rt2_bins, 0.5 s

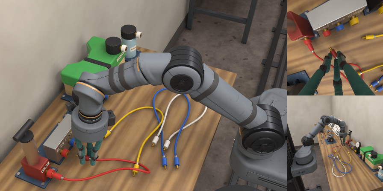R 557 299 61, 10 7 -99, 34 -94 -3, 20. Base. Camera 163 832 989, 26 -65 -71, -92 -38 1

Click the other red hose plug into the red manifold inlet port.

0 139 129 117 173 153 103 230 128 128 128
